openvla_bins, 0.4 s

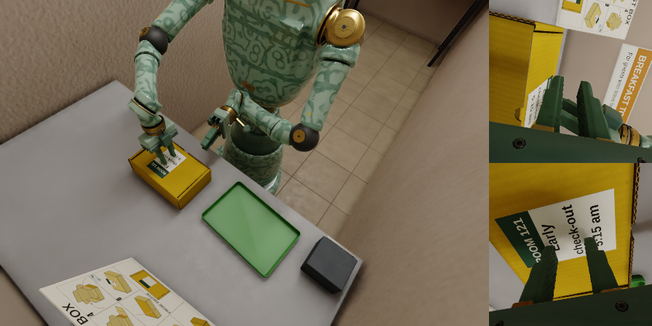R -258 -20 906, 10 68 73, 62 -62 49, 30. L -132 -61 907, -52 79 -33, -4 -41 -91, 16. Base. Camera 876, 9 -54 -84

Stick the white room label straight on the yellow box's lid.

129 132 139 128 128 128 70 128 128 128 128 128 128 37 128 128 128
